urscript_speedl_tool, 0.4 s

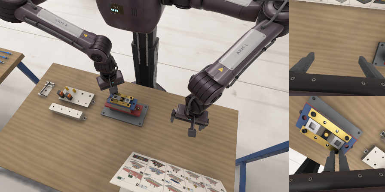R -168 707 430, -1 100 0, -93 0 -38, 9. L 160 684 249, 0 100 0, -95 0 31, 110. Base. Camera 857, -2 87 49, 100 3 0

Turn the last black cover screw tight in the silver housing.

speedl(in_tool([0.005, -0.011, -0.002, 0.00, 0.00, 2.03]), a=5) # right
rq_move(255) # right
speedl(in_tool([0.000, 0.000, 0.000, 0.00, 0.00, 0.00]), a=5) # left
rq_move(0) # left
set_base([0.000, 0.000, 0.000])
